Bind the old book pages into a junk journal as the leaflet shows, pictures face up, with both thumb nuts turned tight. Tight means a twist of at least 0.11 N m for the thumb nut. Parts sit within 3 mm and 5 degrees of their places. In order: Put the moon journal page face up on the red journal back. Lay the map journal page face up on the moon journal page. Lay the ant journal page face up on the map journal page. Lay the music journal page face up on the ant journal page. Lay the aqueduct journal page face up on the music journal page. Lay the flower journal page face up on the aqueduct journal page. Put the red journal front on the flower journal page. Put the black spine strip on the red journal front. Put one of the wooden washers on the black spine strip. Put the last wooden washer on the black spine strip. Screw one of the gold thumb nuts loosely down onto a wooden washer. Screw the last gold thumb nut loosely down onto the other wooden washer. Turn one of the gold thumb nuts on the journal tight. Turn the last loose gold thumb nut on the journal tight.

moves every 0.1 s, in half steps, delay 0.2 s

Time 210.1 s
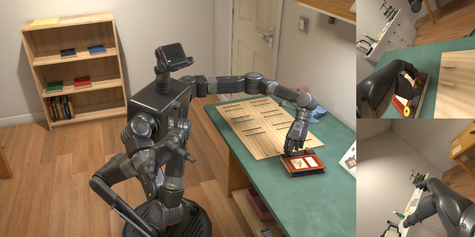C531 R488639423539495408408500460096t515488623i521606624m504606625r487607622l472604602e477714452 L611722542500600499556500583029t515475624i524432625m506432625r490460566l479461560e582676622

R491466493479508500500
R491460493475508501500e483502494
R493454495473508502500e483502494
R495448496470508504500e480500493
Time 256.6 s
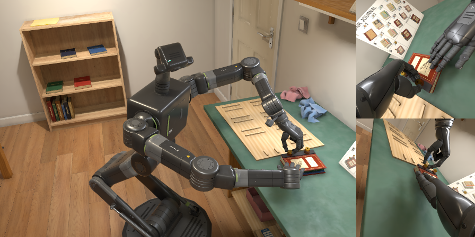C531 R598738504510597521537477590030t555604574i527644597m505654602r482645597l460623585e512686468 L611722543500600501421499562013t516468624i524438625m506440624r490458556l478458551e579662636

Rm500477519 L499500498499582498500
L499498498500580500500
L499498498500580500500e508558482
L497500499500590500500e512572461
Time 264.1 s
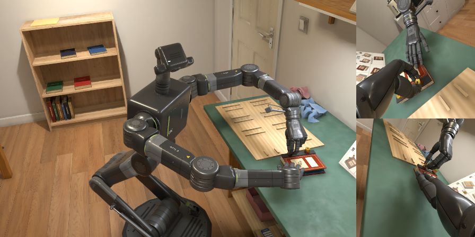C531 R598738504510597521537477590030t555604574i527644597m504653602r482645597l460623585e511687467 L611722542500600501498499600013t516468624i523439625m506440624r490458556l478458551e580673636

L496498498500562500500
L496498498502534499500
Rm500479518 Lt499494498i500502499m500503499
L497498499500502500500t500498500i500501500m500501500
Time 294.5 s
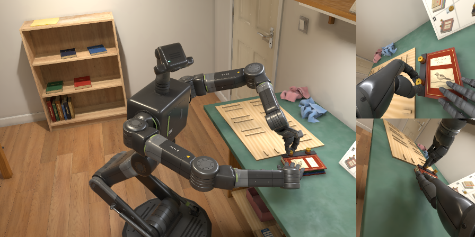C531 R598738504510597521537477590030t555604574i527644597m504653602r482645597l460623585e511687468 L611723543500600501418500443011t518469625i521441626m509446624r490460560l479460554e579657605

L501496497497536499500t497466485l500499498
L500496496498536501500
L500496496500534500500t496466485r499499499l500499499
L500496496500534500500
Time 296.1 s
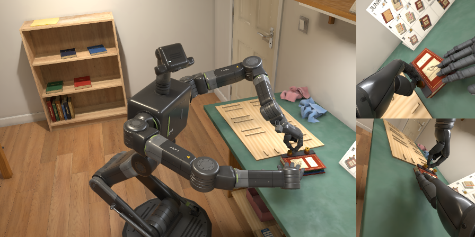C531 R598739504510597521537477590030t555604574i527644597m506653602r482645597l460623585e511687467 L612722543500600500400500507000t508450617i524445625m507443625r490458558l478459552e580656622

Lt510527505i499496500r500500502l500500502
Rm496479518 Lt512526504i499500500
Rm495479518 Lt514526504r500500502l500500502
Rm494479518 L490508494t515524503r500500502
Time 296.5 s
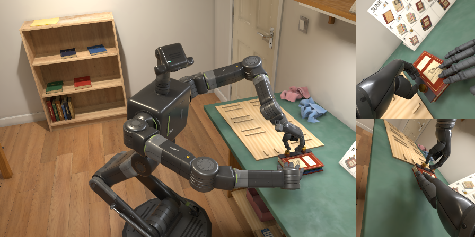C531 R597738504510597521537476590029t555604574i527644597m509653603r482645597l460623585e511687467 L613721543501600501400501508020t509466622i524431626m507432625r490459564l478460557e580656622

Rm494480517 Lt515523503l500500501
Rm493481516 Lt516522502l501501501
Lt517521502l501501501
Rm492481516 Lt517520502
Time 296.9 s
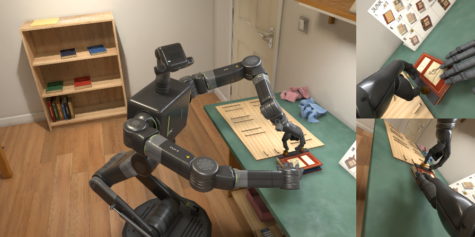C531 R597738504510597522536476590029t555604574i527644597m509652604r482645597l460623585e511687467 L613721544501600501400501508026t511473623i524432625m507432625r490459565l478460558e580656623

Lt518519502
Rm491482515 L488512491498500501500
Rm490482515 L489510493t519518501
Rm490483514 L491506493
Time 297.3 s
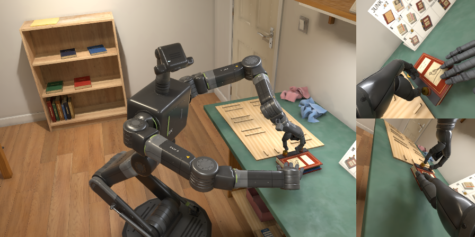C531 R597738504510597522536476590029t555604574i527644597m509652604r482645597l460623585e511687467 L613721544501600501400500508028t512475624i524432625m507432625r490459566l479461559e580656623

Rm489483514 L494502494t519517501
Rm489483514 L497498495
Rm488483514 L497492495t517513500
L495484496t515510500
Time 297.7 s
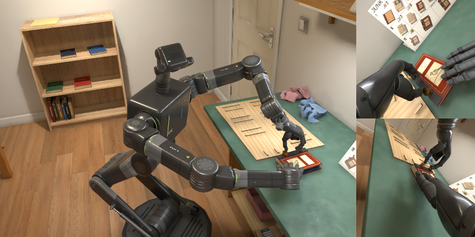C531 R597738504510597522536476590029t555604574i527644597m508652603r482645597l460623585e511687467 L614721544500600501400500508032t516479625i524432625m507432625r490459566l479461559e580656623

Rm489482515 L494478494498496501500t512507499
L493476492498492501500t511502499
L495486499501486502500t492490500
Rm493482515 L494494501500478500500t485491500m500499500
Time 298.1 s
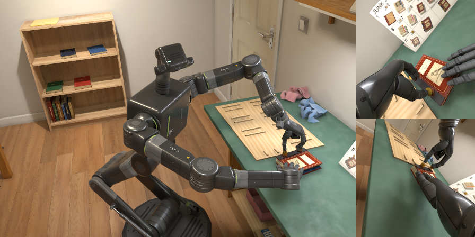C531 R597739504510597522536476590029t555604574i527644597m502653602r482645597l460623585e511687467 L613718544500600500400500508043t529489625i524432625m507432625r490459566l479461559e579655624

Rm494482515 L493500500500470500500t487490499i500504499m500503499r500500499e499492470
L490502499500464500500t492495499i500499500m500499500r500501500
Rm495482516 L490502499500462500500t498492499i500502500m500502500
Rm495482516 L488504500500462500500t500483496i499506499m499506498r500500498l500500498
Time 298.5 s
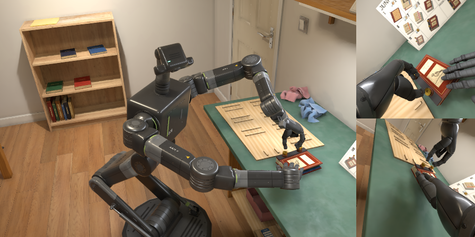C531 R597739504510597521536477591030t555604574i527644597m502653602r482645597l460623585e511687467 L612716544500600500400500494033t518480625i524432625m507432625r490459566l479461559e579653620

Rm496482516 L490502499500462500500t500499500i500499500m500499500r499500500l500500501
Rm496482516 L490502499501462502500l500500501
L490502499501462502500t499508502m500495502l500500501e496498458
Rm496482516 L488500500500462500500r500500501
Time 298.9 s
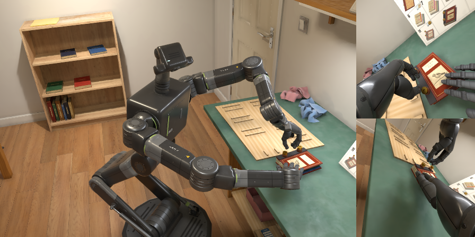C531 R597739504510597521536477590030t555604574i527644597m502653602r482645597l460623585e511687468 L610717543500600500405500468016t516467622i523437624m506436624r490460565l479461558e579653613

L488500500502464499500i500498500m500498500
Ri500500499 L488500500500462500500t500501500i500499500m500499500
Ri500499500m496482516 L490502499500462500500e493498465
Rm497482517 L491502501500464500500e490490464
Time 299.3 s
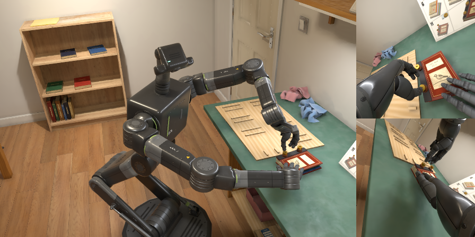C531 R597739504510597521536477590030t555604574i527644597m503653602r482645597l460623585e511687467 L608717543500600500417500444030t515475624i524431625m506431625r490460566l479461560e579653606

L493500500500472500500e490486471
L494500501500480500500
Rm496483516 L497500502501488502500
Rm497483516 L498500501501494502500
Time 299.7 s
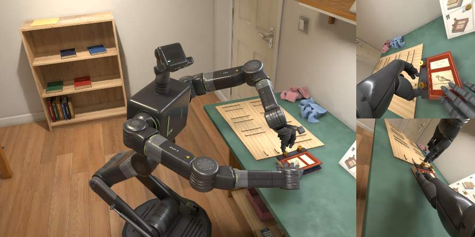C531 R597739504510597521536477590030t555604574i527643596m504654602r482645597l460623585e511687467 L606718542500600500435500424031t515476624i524431625m506430625r490460566l479461560e577652599

Rm497484515 L500500500500496500500
hold
hold
hold
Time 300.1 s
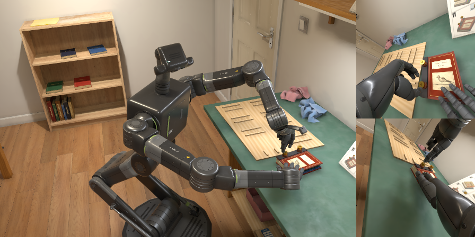C531 R597739504510597521536477590030t555604574i527643596m504654602r482645597l460623585e511687467 L605718542500600500438500421031t515476624i524431625m506430625r490460566l479461560e577652598

hold
hold
Rm497484514
hold
Rm497483515
Ri500499501m497482516
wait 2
Ri500500501m497482516
L499500503
Ri500499502m497481516 L500500504
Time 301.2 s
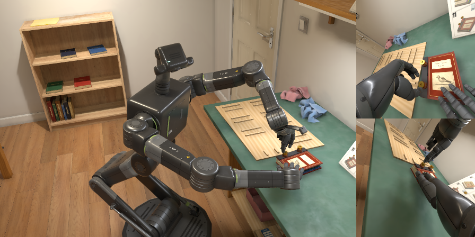C531 R597739504510597521537477590029t555604574i527643596m504654601r482645597l460623585e511687467 L605718542500600500438500421031t515476624i524431625m506430625r490460566l479461560e577652598

Ri500500501
hold
Rm497480517
L500498500
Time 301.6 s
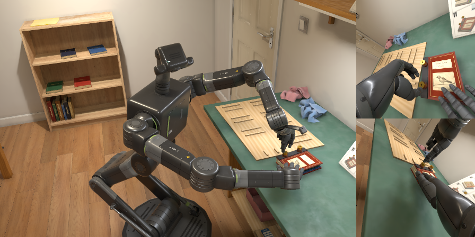C531 R597739504510597521537477590030t555604574i527644597m504653601r482645597l460623585e511687467 L606718543500600500438500421031t515476624i524431625m506430625r490460566l479461560e577652598

L500500500
Rm498480518 L498506497
L496514493
Ri499500500 L497518495
Rm497481517 L499518498
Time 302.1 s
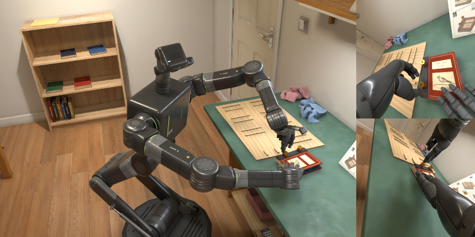C531 R597739504510597521537477590030t555604574i527644597m504653602r482645597l460623585e511687467 L605719542500600500438500421031t515476624i524431625m506430625r490460566l479461560e577653597

Ri500500499 L501512502
L501508502
hold
Ri500501498
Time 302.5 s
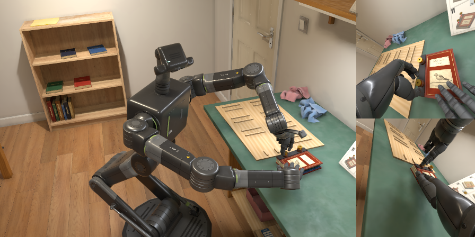C531 R597739504510597521537477590030t555604574i526643597m504653602r482645597l460623585e511687467 L605722541500600500438500421031t515476624i524431625m506430625r490460566l479461560e577655596

hold
Ri500501497
Ri501501497
Ri501501496m498481517
Ri501502495 Lt500499500
Ri501503494 Lt500495500i500504500m500505500
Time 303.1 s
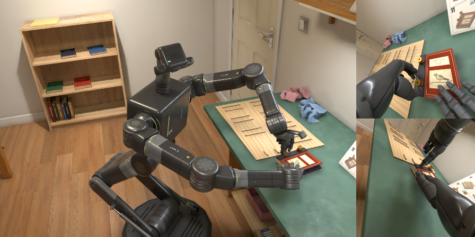C531 R597739504510597521537477590029t555604574i526643598m504653602r482645597l460623585e511687467 L605722541500600500438500421031t515476624i524431625m506430625r490460566l479461560e577655596

Ri500501500
Lt500495500i500504500m500505500
Ri499498504 Lt500496500i500504500m500505500
Ri499498503 Lt500496500i500504500m500505500
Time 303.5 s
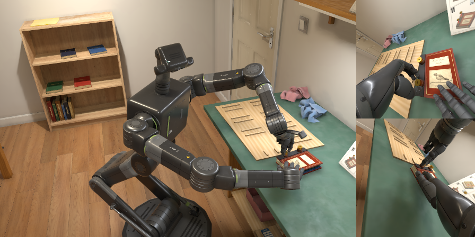C531 R597739504510597521537477590031t555604574i527646593m504654602r482645597l460623585e511687467 L605722541500600500438500421023t515472624i524434625m506434625r490460566l479461560e577655596

Lt500501500i500504500m500505500
Ri500499501 Li500504500m500505500
Li500504500m500505500
Li500505500m500503500
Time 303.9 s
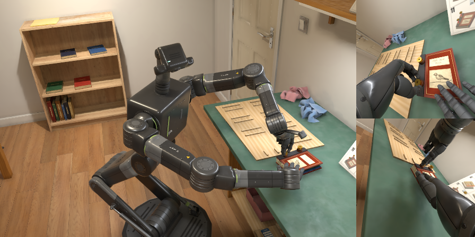C531 R597739504510597521537477590030t555604574i526644597m504654602r482645597l460623585e511687467 L605722541500600500438500421017t515471625i524439625m506441626r490460566l479461560e577655596

Ri500500499 Lt500497499i500501500m500501499
Ri500499500 Lt501484495i499506497m500507496r500499498l500500499
Lt503473490i498511495m499512493r500500497l501500497
Lt502476492
Lm499511495r500500497l501499497
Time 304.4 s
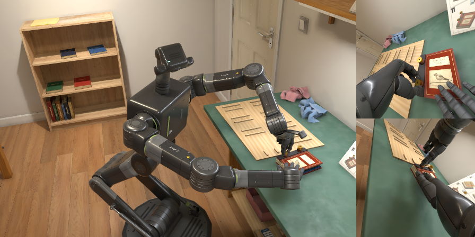C531 R597739504510597521537477590030t555604574i527643596m504654602r482645597l460623585e511687467 L605723541500600500438500421012t515469624i524441625m506443625r490460565l478461559e577655596

Rm497480517 Lt503479493r500500497l501499497
hold
L499498503500504500500r500500497l500500498
L499498503500512500500
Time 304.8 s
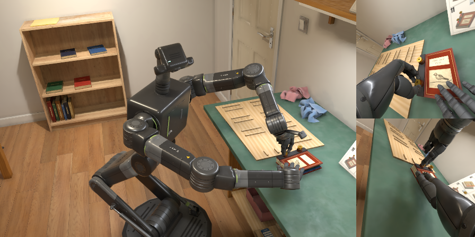C531 R597739504510597521537477590029t555604574i527643596m504654602r482645597l460623585e511687467 L605723541500600500438500421011t515468624i525442625m506443625r490460561l479460555e577655596

L499498503498522501500t503478492r500499497l500500498
Rm498480517 L501498502498528501500i497510496l500499498
L500498500500532500500r500499498
L500498500500534500500t501478492r500499498l500499498
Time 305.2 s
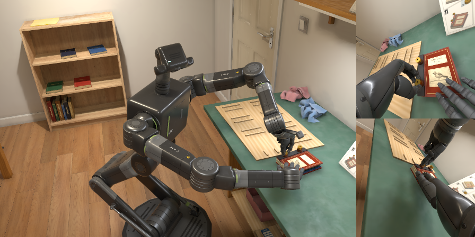C531 R597739504510597521537477590029t555604574i527643596m504653602r482645597l460623585e511687467 L605723541500600500428499430011t516468624i524442625m506444625r490459558l479460553e578654599

L500498500500534500500e501486525
L500498500500534500500
L500498500500534500500t498479493m500509496r499498499l500499500
L502498499500534500500t497476491i498513495m500510495
